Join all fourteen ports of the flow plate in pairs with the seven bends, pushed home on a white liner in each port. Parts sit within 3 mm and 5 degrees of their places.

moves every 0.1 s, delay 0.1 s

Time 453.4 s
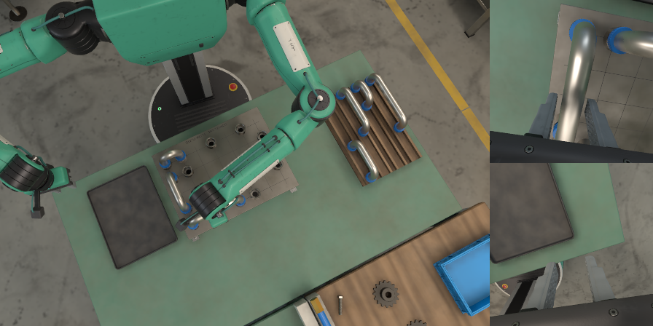C576 R359761296500600501405500470035e286710354 L471766280500600500455500589035e538718345

L507466506500499500500e506481502
L518474515500496500500
L528486524500493500507
L537494530501489500500
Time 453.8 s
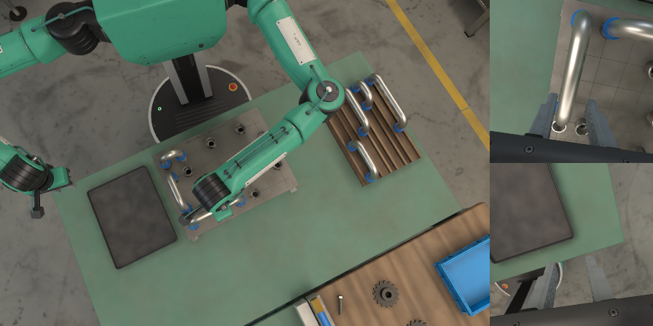C576 R359761296500600501405500470035e286710354 L476755285500600499451500587036e542712347

L542498534501487500500
L543500535500486500500e542502531
L542500535500486500500e540500533
Re501499498 L542501535501485500500
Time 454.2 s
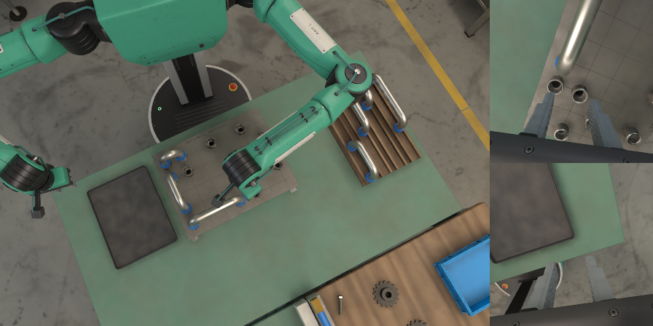C576 R359761296500600501405500470035e286710354 L494754299500600499435501576042e560713359

L542503535501485500500
L543505535501486500500
L543506536501486500500
L543505535501485500500
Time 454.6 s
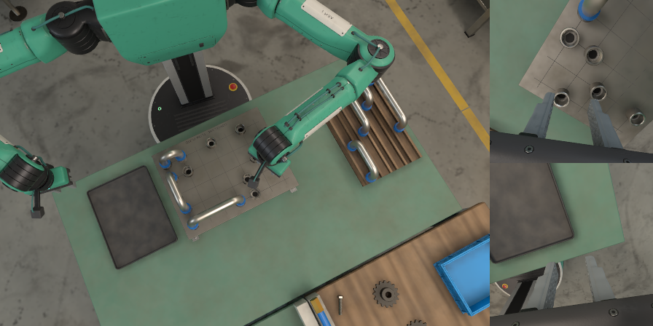C576 R359761296500600501405500470035e286710354 L512756314500600500420500560042e576713376

L542505535500486500500
L542505535500486500500
L542505535501486500500
L542505534501486500500
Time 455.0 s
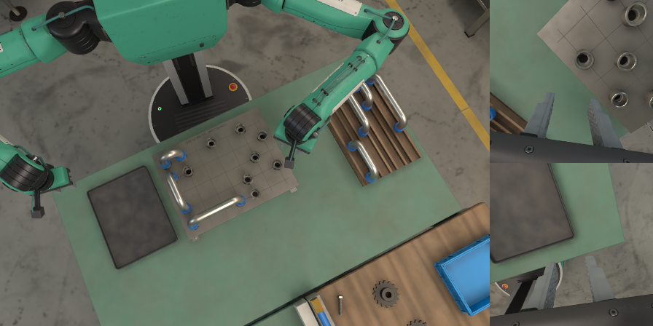C576 R359761296500600501405500470035e286710354 L530759329500600499409500541042e588715398

L542505534500486500500
L542505535500486500500
L542504535501485500500
L542505535501485500500
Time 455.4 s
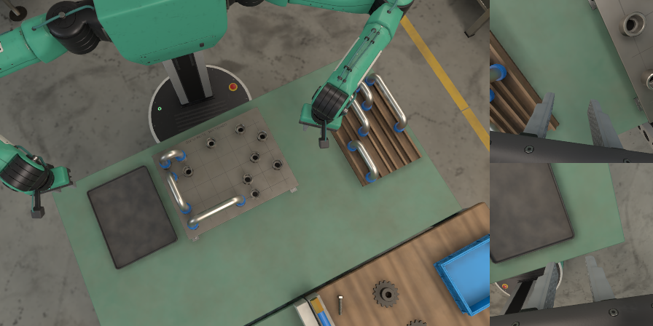C576 R359761296500600501405500470035e286710354 L548761344499600499402500521042e595715422

L542505534500486499500
L541505534500486499500
L541505534500486500500
L541505534500486500500
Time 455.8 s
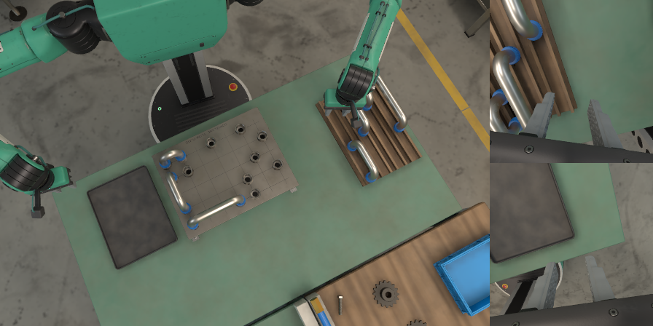C576 R359761296500600500405500470035e286710354 L567764359500600500400500498042e595712445

L542505535500486499500
L542504535500486499500
L542504535501486500500
L541505534501486500500e489495532
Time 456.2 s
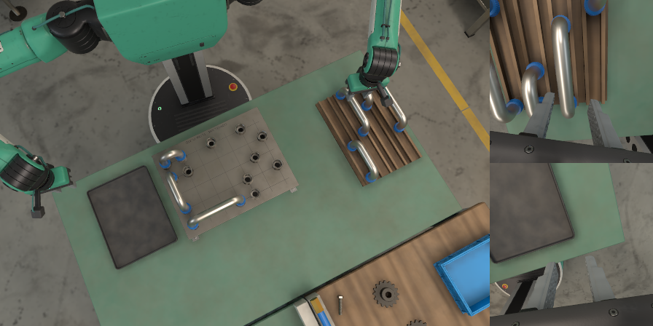C576 R359761296500600500405500470035e286710354 L585766375500600499403500477042e591708465

L541506534500486500500e489497530
L540506533500487499500
L537506531500490499500
L526509523500494500500
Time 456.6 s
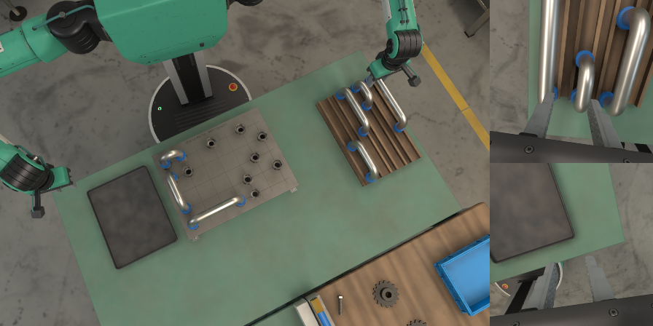C576 R359761296500600500405500470035e286710354 L603769389500600500409500458042e586706479

L515509514
L506506506
hold
hold
